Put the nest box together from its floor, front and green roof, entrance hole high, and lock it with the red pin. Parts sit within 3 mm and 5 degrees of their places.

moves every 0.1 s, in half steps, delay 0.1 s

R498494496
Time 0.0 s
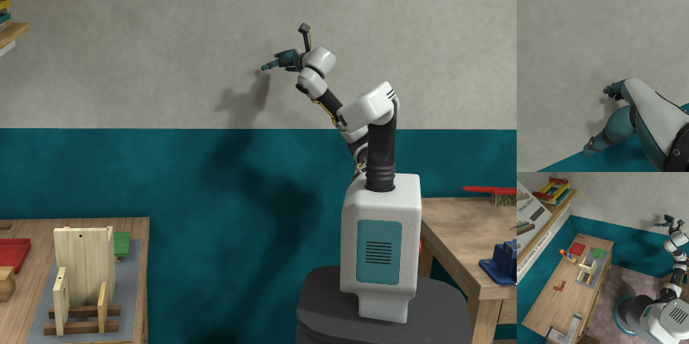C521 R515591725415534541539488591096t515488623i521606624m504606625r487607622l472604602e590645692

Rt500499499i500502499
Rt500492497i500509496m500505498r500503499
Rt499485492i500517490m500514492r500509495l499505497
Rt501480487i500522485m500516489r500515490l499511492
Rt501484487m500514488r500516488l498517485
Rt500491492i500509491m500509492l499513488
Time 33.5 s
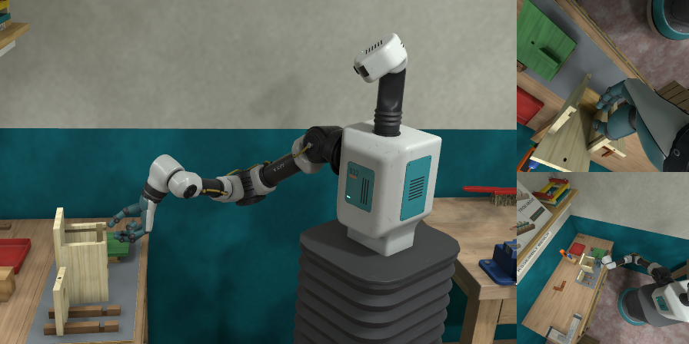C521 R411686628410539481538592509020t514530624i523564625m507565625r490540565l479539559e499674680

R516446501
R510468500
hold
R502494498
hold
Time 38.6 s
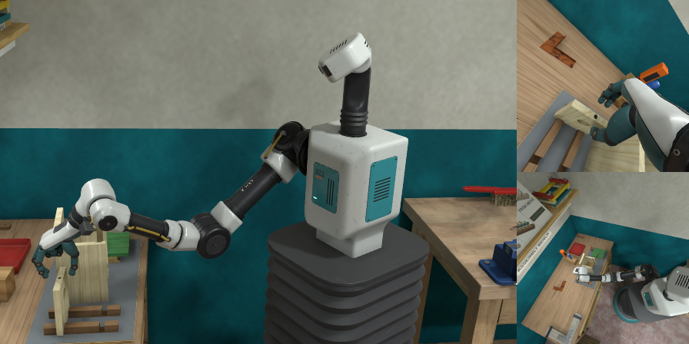C521 R384698581499600505401500488046t515516624i523577625m506577625r490540566l479539560e474684610

R504496499500500500500
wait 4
R504496501
hold
R504496501
hold
hold
R502512500t500506500i500496500m500496500
R502528502t500512500i500490500m500490500
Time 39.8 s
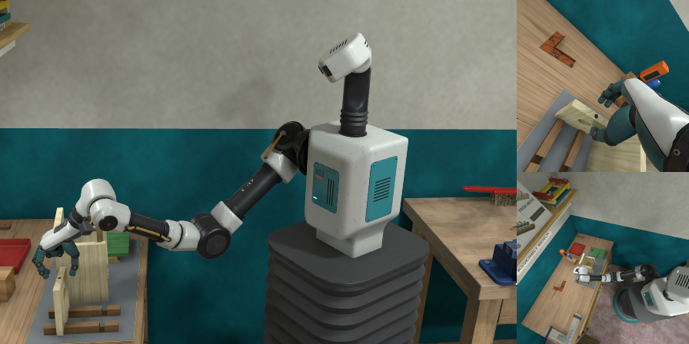C521 R384699581500600505401500488041t515519624i523575625m506575625r490540566l479539560e475684610

R502538502t500512500i500489500m500489500
R502534502t500511500i500489500m500489500
R502522500t501502500i500499500m500499500
R504508499t501507498i500496499m500497499r500500498l500500498
Rt500500499i500499500m500499500r500499500l500499500
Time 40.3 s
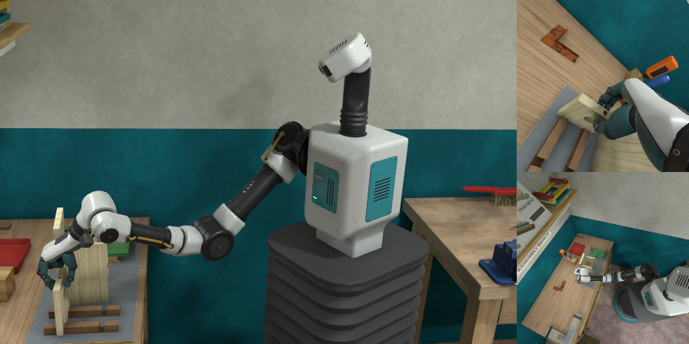C521 R384706581500600505401500488019t515531624i523565625m506565625r490540565l479539559e477687611

Rt500505499i500496500m500496500r500500499l500500499
Rt501508498i499495499m500495499r500500497l501501498
Rt501514496i499493498m500493497l501501497
Rr500500497
Rt501513496i499492498m500493498r500500497l500500498
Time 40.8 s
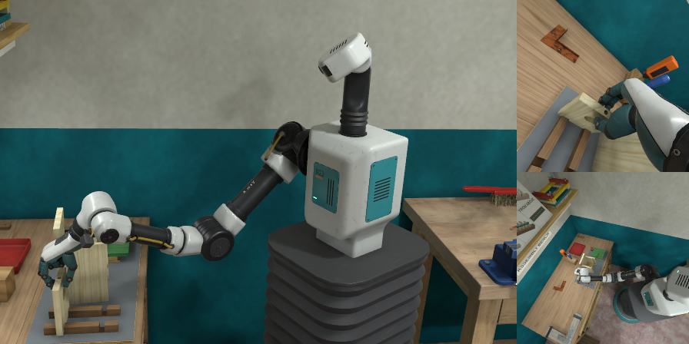C521 R384706581500600505401500488012t516535623i523561625m506561624r490540562l479540556e477687611

Rl500500498
Rr500500497l500500498
Rm500493497l500501498
R502490500
R502478500r500501498l500501498
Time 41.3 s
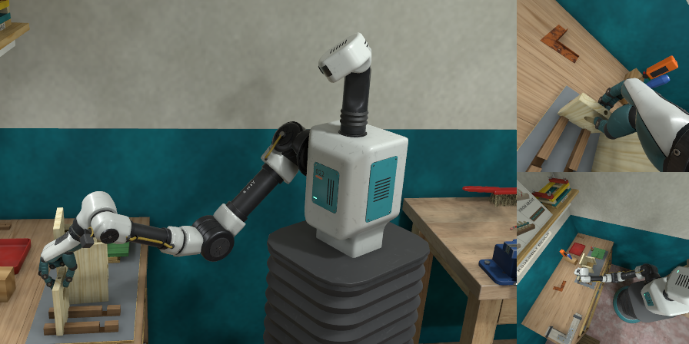C521 R384705581500600505401500488011t516534623i523561625m507561625r490540558l478541553e477687611

R502462500
R504446501
R509430504496498501500r500501499l500501499
R514414509493496504500
R520402516489494504500
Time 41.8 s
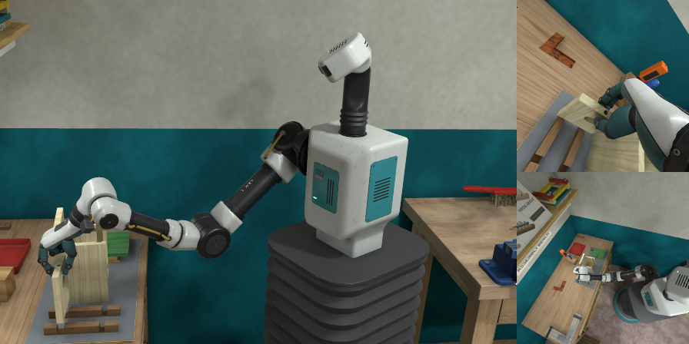C521 R385693582498600503401499487011t516534623i523561625m507561625r490541556l478542551e474684611

R525394521487494505500r499502499
R528390525485492505500
R528388527483492506500
R530394535485490505500
R530400547487490507500
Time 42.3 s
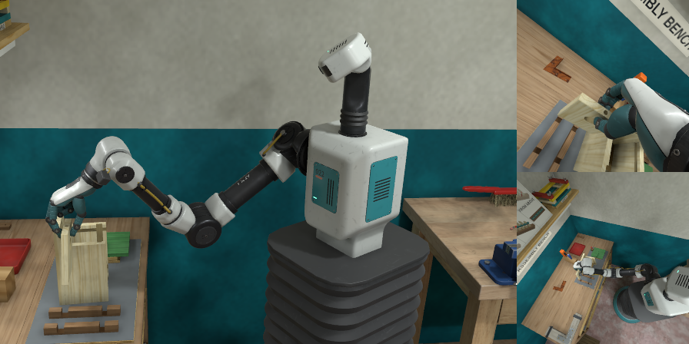C521 R391665589493599489402491480011t516534623i523561625m507561625r490543556l478542551e467679620

R530416563491492506500
R530438582499494504500
R529466596508498498500
R526488603515502495500
R522502595521504493500
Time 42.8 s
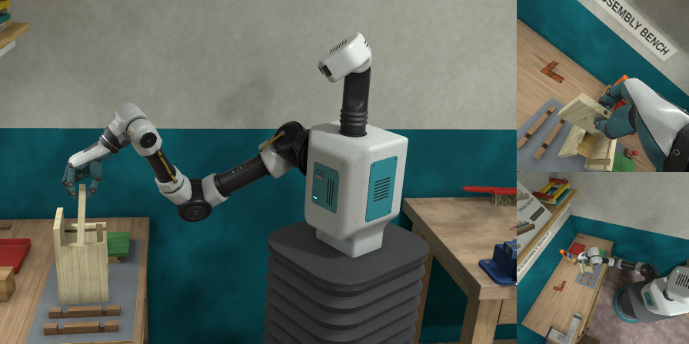C521 R397655611493600493403491478011t516534623i523561625m507561625r490543556l478542551e462672650

R518512584523504491500
R515518562519504492500
R511524541513504493500
R507520521507502496500
hold
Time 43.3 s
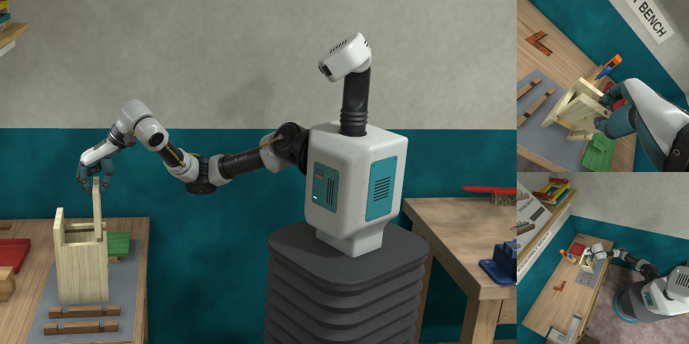C521 R400661624498600506402499480011t516534623i523561625m507561625r490543556l478542551e466665670

hold
hold
R502496498
hold
R502498498
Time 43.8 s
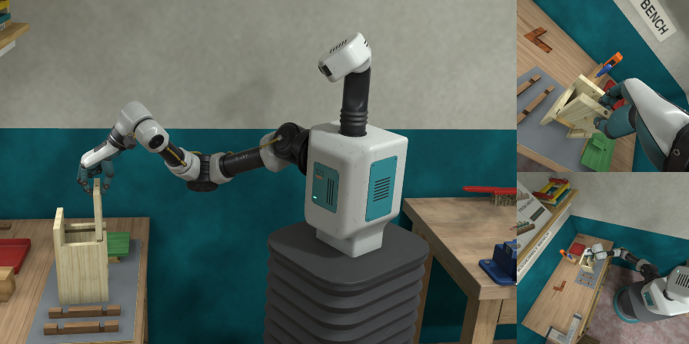C521 R400661624498600506402499480011t516534623i523561625m507561625r490543556l478542551e467664671

R499500496498502500500
R499502496
hold
hold
hold
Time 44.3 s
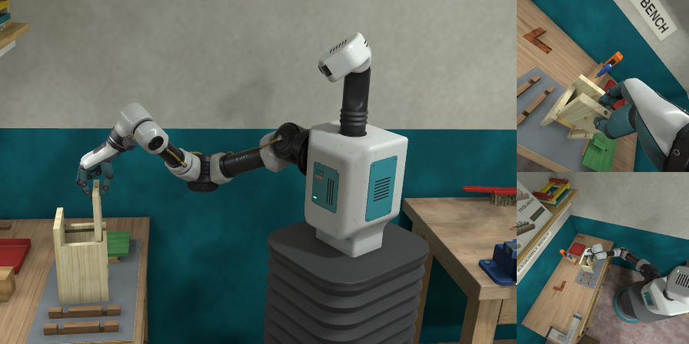C521 R399662624498600505402499480011t516534623i523561625m507561625r490543556l478542551e467665671

hold
hold
R501496496
hold
hold
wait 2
